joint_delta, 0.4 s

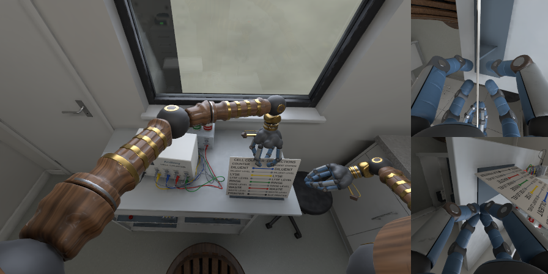R joints 91 63 -104 70 117 -85 -70, 484 -552 934, 2 77 -64, 71 43 55, 5, tips 0 -12 179, 12 1 180, 0 13 180, -12 0 180. L joints -13 74 -87 63 94 -90 -62, 540 -286 1059, -35 0 -94, 68 69 -25, 40, tips 0 30 178, 30 0 179, 0 -30 179, -30 0 179. Torso joints 516. Base. Head 0 50. Camera 114 -6 1756, 64 0 -77, 0 -100 0

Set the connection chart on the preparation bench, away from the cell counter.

R500500500500500500500495t500502499i498500499m500497499r503500499 L499508508497504489499499t500500500i500500500m500500500r499500500 B500500500
